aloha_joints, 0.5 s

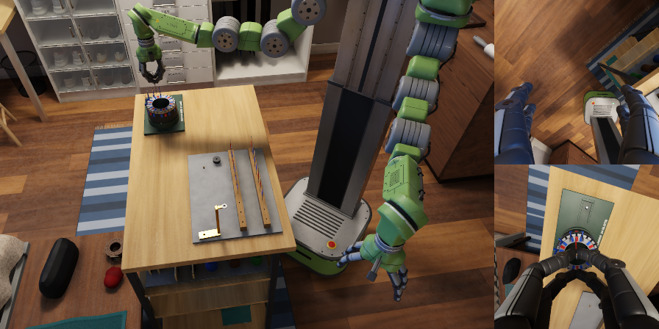R joints 62 36 43 25 131 134 -80, 351 -694 1024, 1 2 -100, -86 51 0, 0, tips 18 -5 145, 18 6 146, -18 4 146, -18 -6 145. L joints 14 47 25 35 127 138 -156, 655 346 1038, 0 0 -100, 0 -100 0, 126, tips 18 74 147, 18 -74 147, -18 -74 147, -18 74 147. Torso joints 774. Base. Camera 1185 342 1908, -55 -39 -74, -57 82 0
[0.241, 0.827, 0.437, 0.616, 2.221, 2.407, -2.729, 1.00, 0.018, 0.074, 0.147, 0.018, -0.074, 0.147, -0.018, -0.074, 0.147, -0.018, 0.074, 0.147, 1.077, 0.636, 0.746, 0.443, 2.292, 2.335, -1.404, 0.00, 0.018, -0.005, 0.145, 0.018, 0.006, 0.146, -0.018, 0.004, 0.146, -0.018, -0.006, 0.145, 0.774, 0.000, 0.000, 0.000]

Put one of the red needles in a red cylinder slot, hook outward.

[0.242, 0.827, 0.437, 0.616, 2.221, 2.407, -2.729, 1.00, 0.018, 0.074, 0.147, 0.018, -0.074, 0.147, -0.018, -0.074, 0.147, -0.018, 0.074, 0.147, 1.080, 0.707, 0.665, 0.408, 2.295, 2.302, -1.391, 0.00, 0.018, 0.019, 0.130, 0.018, -0.030, 0.120, -0.018, -0.031, 0.120, -0.018, 0.028, 0.121, 0.774, 0.000, 0.000, 0.000]
